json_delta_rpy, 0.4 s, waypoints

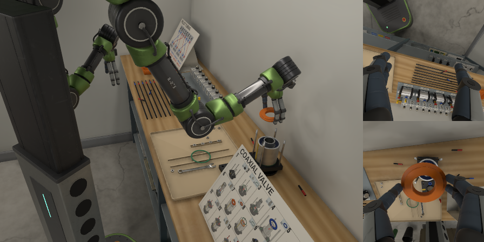R 576 -440 1141, 14 -5 -99, -59 -80 -4, 85, tips 0 -51 145, 12 51 147, -12 51 147. L 413 320 1137, 0 0 -100, 42 91 0, 126, tips 0 75 145, 12 -74 147, -12 -74 147. Base. Camera -461 -785 1780, 66 51 -55, 61 -79 1

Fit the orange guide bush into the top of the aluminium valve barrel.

{"right": {"position": {"x": 3.5, "y": -14.6, "z": -100.8}, "rotation": {"roll": 3.0, "pitch": 7.7, "yaw": -1.2}, "grip": 0.56, "thumb": {"thumb_x": 0.0, "thumb_y": 16.3, "thumb_z": -0.2}, "index": {"index_x": 0.0, "index_y": -14.9, "index_z": -0.1}, "middle": {"middle_x": 0.0, "middle_y": -15.5, "middle_z": 0.0}}, "left": {"position": {"x": 0.4, "y": -0.1, "z": -0.1}}}
